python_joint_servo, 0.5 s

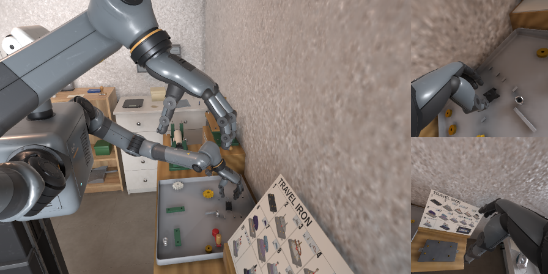R joints 39 121 10 120 110 -97 62, 413 -331 589, 0 0 -100, 91 -42 0, 96, tips 17 -13 122, 29 106 123, 6 107 125, -18 107 121. L joints 34 29 -41 90 27 -67 32, 640 100 70, -6 2 -100, -96 26 7, 37, tips 17 -19 124, 26 -72 125, 6 -73 124, -15 -73 121. Torso joints 757. Base. Camera 340 -730 775, 20 88 -44, 97 -22 1
right.servo_j([0.685, 2.119, 0.172, 2.097, 1.926, -1.688, 1.080])
right.gripper.move(0.096)
right.move_thumb(0.017, -0.013, 0.122)
right.move_index(0.029, 0.106, 0.123)
right.move_middle(0.006, 0.107, 0.125)
right.move_ring(-0.018, 0.107, 0.121)
left.servo_j([0.593, 0.501, -0.718, 1.564, 0.466, -1.171, 0.566])
left.gripper.move(0.037)
left.move_thumb(0.017, -0.019, 0.124)
left.move_index(0.026, -0.072, 0.125)
left.move_middle(0.006, -0.073, 0.124)
left.move_ring(-0.015, -0.073, 0.121)
torso.move(0.757)
base.move(0.000, 0.000, 0.000)

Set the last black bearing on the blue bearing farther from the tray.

right.servo_j([0.684, 2.120, 0.173, 2.096, 1.926, -1.687, 1.080])
left.servo_j([0.581, 0.492, -0.728, 1.540, 0.452, -1.142, 0.566])
left.gripper.move(0.034)
left.move_thumb(0.017, -0.021, 0.123)
